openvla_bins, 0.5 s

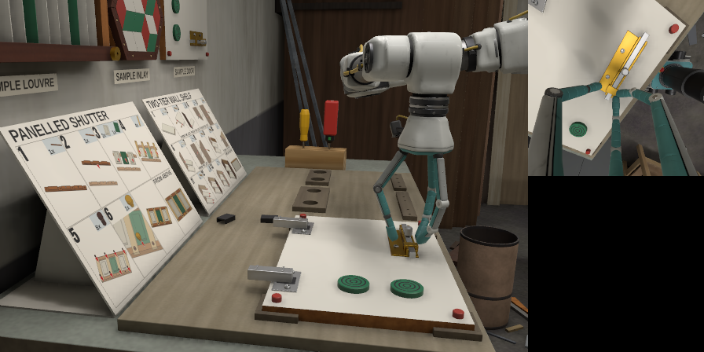R 259 100 842, -1 97 23, 99 4 -15, 22, tips 0 -38 200, 6 3 199, -6 4 200. Base. Camera 360, 1 -97 -23

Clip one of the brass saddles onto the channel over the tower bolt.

124 130 129 128 128 128 31 128 128 128 128 128 128 128 128 128 128 128 128
